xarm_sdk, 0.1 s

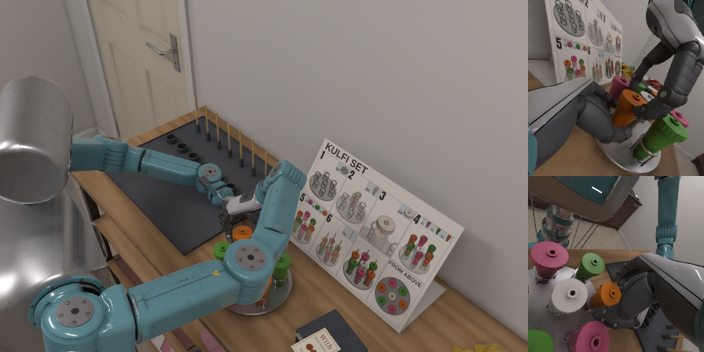R 475 23 124, 0 0 -100, -71 71 0, 56, tips 14 12 124, 21 82 125, 4 82 125. L 482 31 69, -46 -82 -34, -87 49 0, 28, tips 15 -17 124, 15 -76 125, 7 -43 74. Base. Camera 99 -749 1083, 37 65 -67, 87 -49 1
right.set_servo_cartesian([474.8, 22.6, 123.9, 179.7, 0.1, -135.0])
right.set_gripper_position(492)
right.move_thumb(14.5, 11.5, 123.9)
right.move_index(20.8, 82.3, 125.3)
right.move_middle(3.9, 81.9, 125.3)
left.set_servo_cartesian([481.5, 30.8, 69.3, -179.8, -69.9, -119.7])
left.set_gripper_position(249)
left.move_thumb(15.1, -16.6, 124.1)
left.move_index(15.3, -76.5, 125.5)
left.move_middle(6.5, -43.1, 74.0)
base.move(0.0, 0.0, 0.0)

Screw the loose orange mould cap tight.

right.set_servo_cartesian([474.8, 22.6, 119.9, 179.7, 0.1, -135.0])
right.set_gripper_position(489)
right.move_thumb(14.4, 11.2, 123.9)
right.move_index(20.8, 82.5, 125.3)
right.move_middle(4.4, 82.6, 125.2)
left.set_servo_cartesian([481.0, 30.2, 69.1, -179.8, -69.9, -119.8])
left.set_gripper_position(188)
left.move_thumb(15.1, -21.3, 124.1)
left.move_index(15.3, -71.8, 125.5)
left.move_middle(6.5, -43.1, 73.7)
base.move(-0.2, 0.1, 0.0)
